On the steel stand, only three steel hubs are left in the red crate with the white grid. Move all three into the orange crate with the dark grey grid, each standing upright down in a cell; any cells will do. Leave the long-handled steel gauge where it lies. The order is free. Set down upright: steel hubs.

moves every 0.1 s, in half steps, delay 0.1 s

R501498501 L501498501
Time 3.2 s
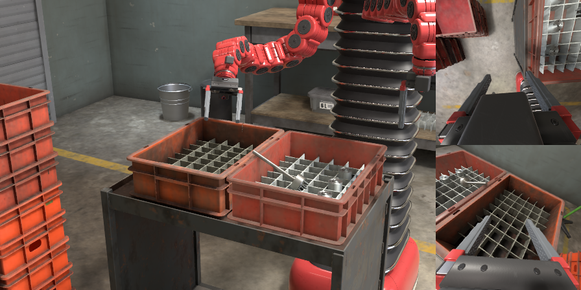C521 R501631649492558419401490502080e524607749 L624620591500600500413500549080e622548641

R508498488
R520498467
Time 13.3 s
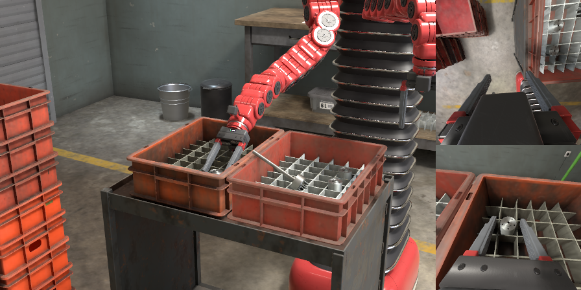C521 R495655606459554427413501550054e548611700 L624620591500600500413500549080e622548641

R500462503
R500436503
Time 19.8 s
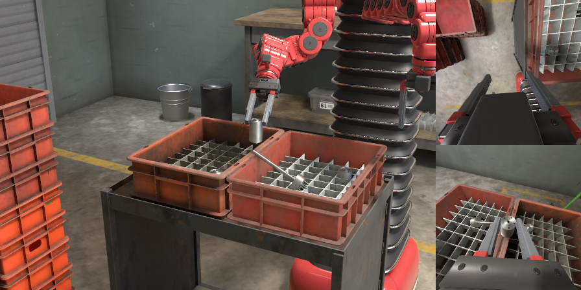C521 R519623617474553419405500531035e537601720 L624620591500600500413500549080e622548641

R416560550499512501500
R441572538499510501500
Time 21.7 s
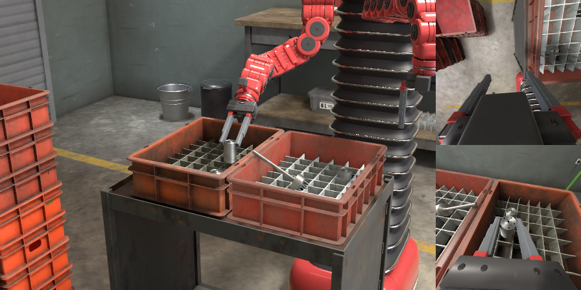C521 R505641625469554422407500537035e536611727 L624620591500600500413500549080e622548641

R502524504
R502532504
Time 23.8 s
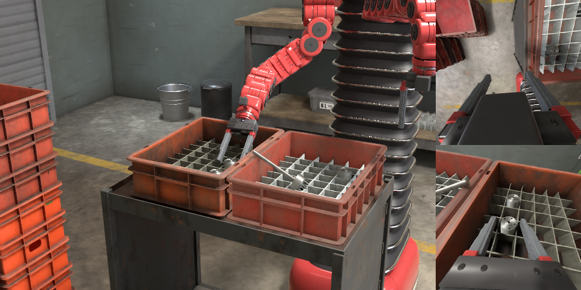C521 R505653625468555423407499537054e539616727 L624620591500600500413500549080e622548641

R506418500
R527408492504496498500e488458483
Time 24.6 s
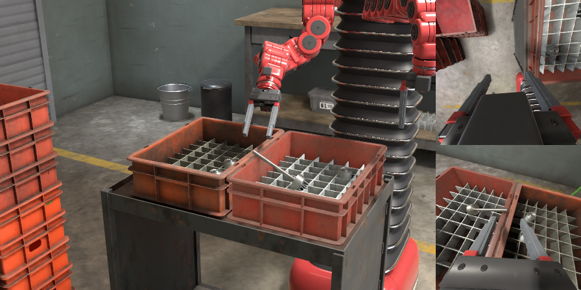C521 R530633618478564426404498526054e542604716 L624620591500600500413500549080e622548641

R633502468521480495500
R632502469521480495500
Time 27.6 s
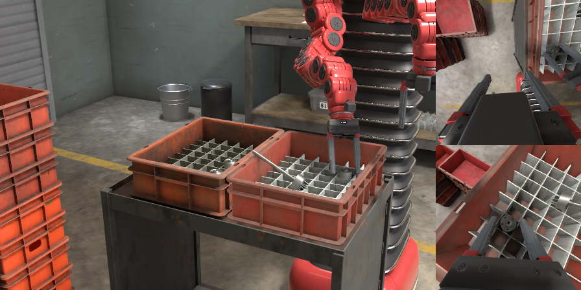C521 R583656606499581441400500502054e573606695 L624620591500600500413500549080e622548641

hold
hold
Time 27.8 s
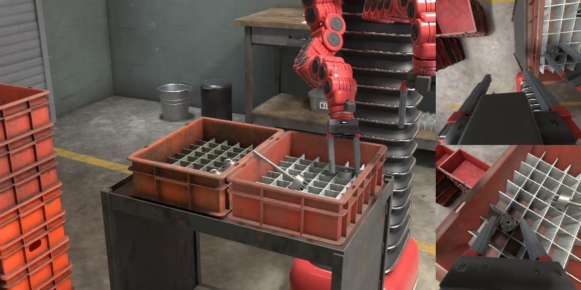C521 R583656606499581441400500502043e573606694 L624620591500600500413500549080e622548641

hold
hold
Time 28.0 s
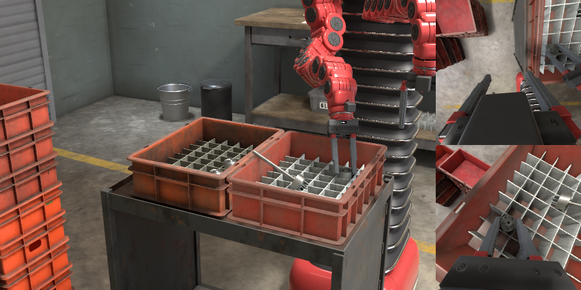C521 R583656606499581441400500502035e573606694 L624620591500600500413500549080e622548641

hold
R500486503
R501472501
R503452500
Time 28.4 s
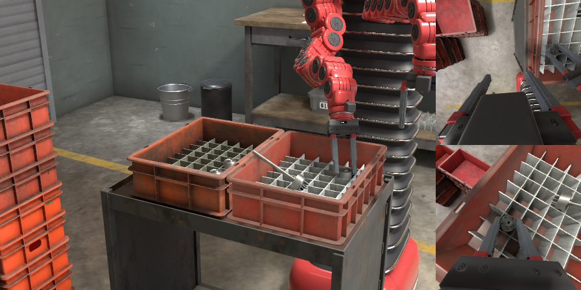C521 R583656606499581442400500502035e573606694 L624620591500600500413500549080e622548641

R503440500
R501428501
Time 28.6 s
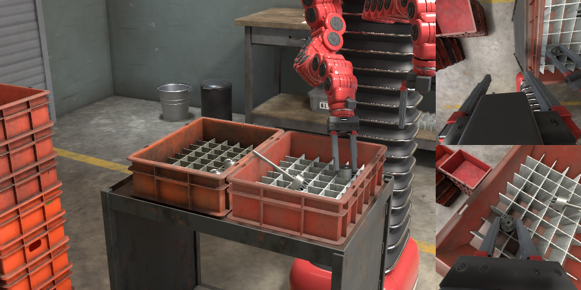C521 R583652606499581442400500502035e572603694 L624620591500600500413500549080e622548641

R501422501
R499410501
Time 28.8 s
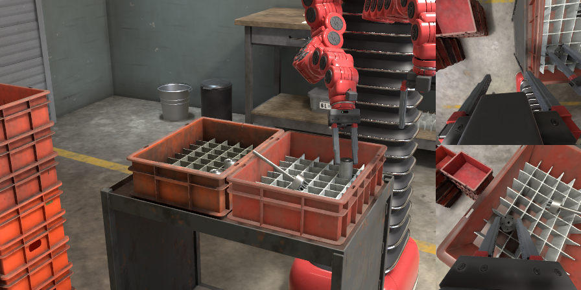C521 R583644606499581442400500502035e572599693 L624620591500600500413500549080e622548641

R496400502
R476398511499504499500
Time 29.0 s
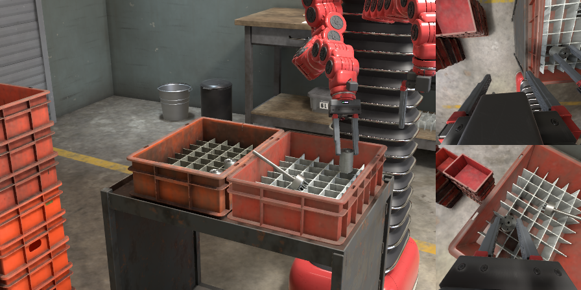C521 R583638606499581442400500502035e571595691 L624620591500600500413500549080e622548641

R451406520499506499500
R419430534500510500500e440470512 Le501500493
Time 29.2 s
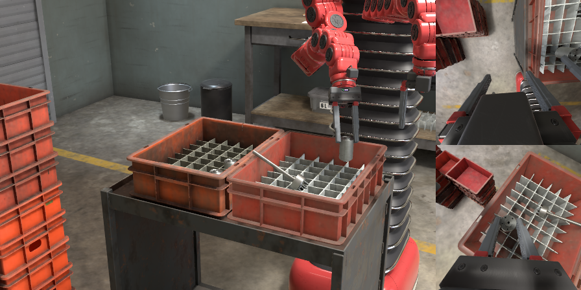C521 R581629606498581442400500503035e567590691 L624620591500600500413500549080e622548641

R398452542500512500500e427490523 Le501500493
R386476550500514500500
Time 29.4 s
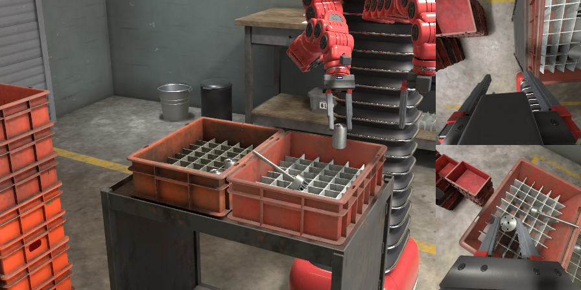C521 R574623609496581442400500506035e561588693 L624620591500600500413500549080e622548641

R385484551499516499500
R385492557500518500500
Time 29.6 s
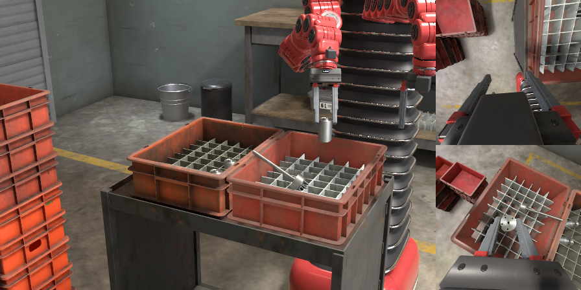C521 R564621613494581442401500510035e554588697 L624620591500600500413500549080e622548641

R386494561500518500500
R389498564500518500500
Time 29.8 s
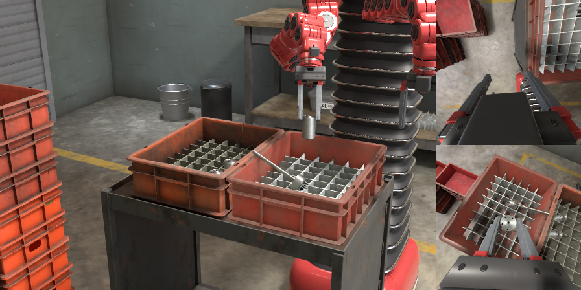C521 R554621618490581442401500516035e547587702 L624620591500600500413500549080e622548641

R389502567500518500500e434506559 Le497500497
R392504569500518500500e439512558
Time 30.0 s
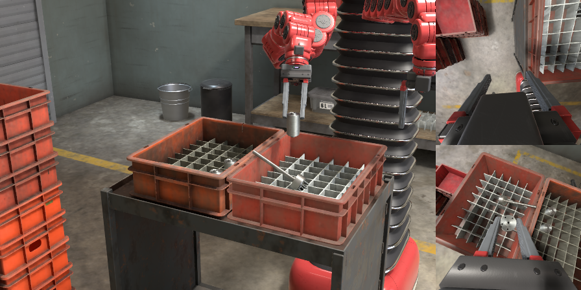C521 R544621624487581443402500521035e541587708 L624620591500600500413500549080e622548641

R397508571500516500500e447524560
R399524570500516500500
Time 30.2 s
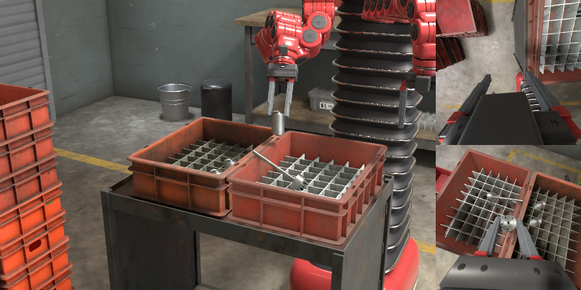C521 R532622631483581444404500528035e536589713 L624620591500600500413500549080e622548641

R409540569500514500500
R426560560500512500500
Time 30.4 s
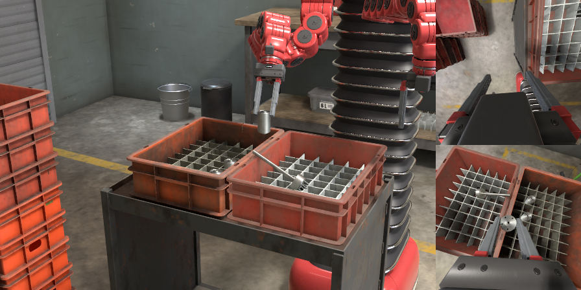C521 R525624635481581444405500531035e532591719 L624620591500600500413500549080e622548641

R447572546500510500500e492550550
R470572529500508500500e508560527
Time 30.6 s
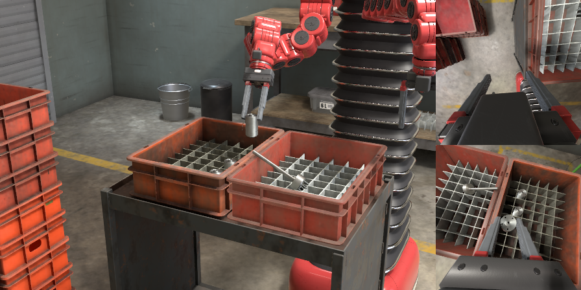C521 R519630640480581445406500535035e531595725 L624620591500600500413500549080e622548641

R488562516e513554512
R498538509
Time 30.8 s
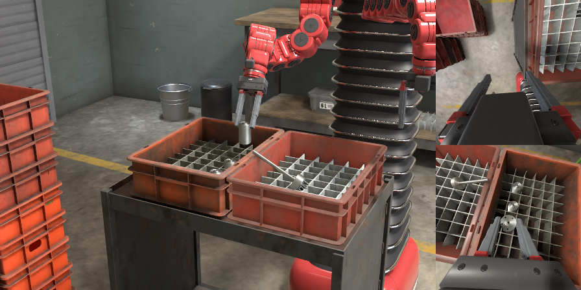C521 R516639643478581445407500537035e532600727 L624620591500600500413500549080e622548641

hold
hold
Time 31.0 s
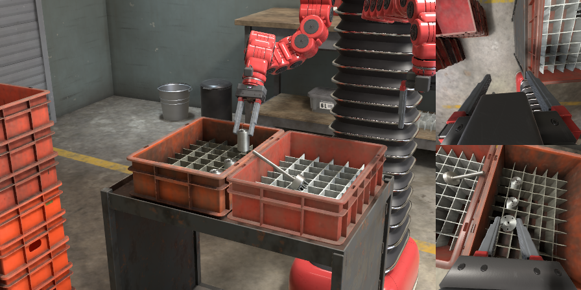C521 R515641643478581445407500537035e532602727 L624620591500600500413500549080e622548641

hold
hold
